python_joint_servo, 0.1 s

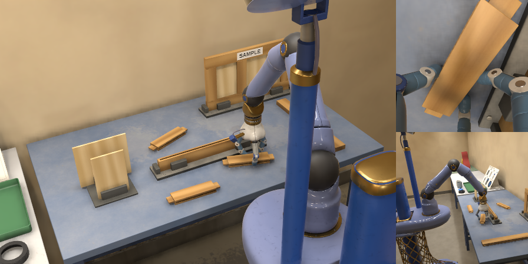R joints 23 43 17 105 -21 35 26, 513 -75 18, 0 0 -100, 95 -32 0, 46, tips 0 -38 146, 21 17 144, -21 17 144. Torso joints 592. Base. Camera -772 689 1106, 77 -33 -55, -42 -90 -5
arm.servo_j([0.399, 0.748, 0.304, 1.836, -0.366, 0.609, 0.461])
arm.gripper.move(0.046)
arm.move_thumb(0.000, -0.038, 0.146)
arm.move_index(0.021, 0.017, 0.144)
arm.move_middle(-0.021, 0.017, 0.144)
torso.move(0.592)
base.move(0.000, 0.000, 0.000)

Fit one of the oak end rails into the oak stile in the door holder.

arm.servo_j([0.407, 0.726, 0.313, 1.839, -0.357, 0.628, 0.452])
arm.gripper.move(0.030)
arm.move_thumb(0.000, -0.022, 0.142)
arm.move_index(0.016, 0.008, 0.141)
arm.move_middle(-0.015, 0.008, 0.141)
